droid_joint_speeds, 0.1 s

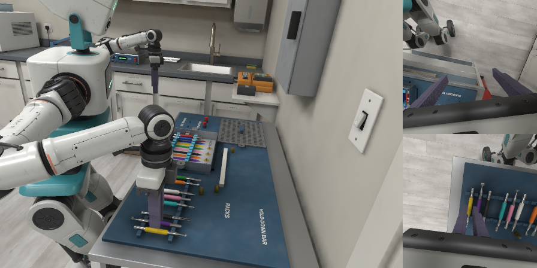R joints 113 105 -103 122 -90 101 -142, 281 -474 67, 0 0 -100, 35 94 0, 15. L joints 148 85 -126 119 105 -106 35, 329 400 160, 0 0 -100, 0 100 0, 128. Torso joints 312. Base. Camera 246 -973 533, 23 88 -42, 97 -22 7

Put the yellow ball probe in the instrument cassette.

[-0.15, 0.05, -0.15, 0.02, -0.14, -0.27, -0.04, 0.88, 0.00, -0.01, 0.00, 0.00, 0.00, 0.00, 0.01, 0.00, -0.001, 0.000, 0.000, 0.00]
